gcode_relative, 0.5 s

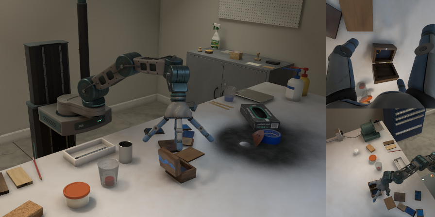R 779 46 1012, 27 -22 -94, 67 -65 35, 157, tips 0 -88 158, 124 0 138, 0 88 158, -124 0 138. Camera 1537 -799 1592, -66 66 -36, 69 72 4

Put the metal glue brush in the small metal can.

G91 G1 X-48.6 Y-22.2 Z9.9 A1.2 B-4.9 C8.2 S117.3
M100 (thumb) 0.0 16.1 -0.1
M100 (middle) 0.0 -15.1 0.0
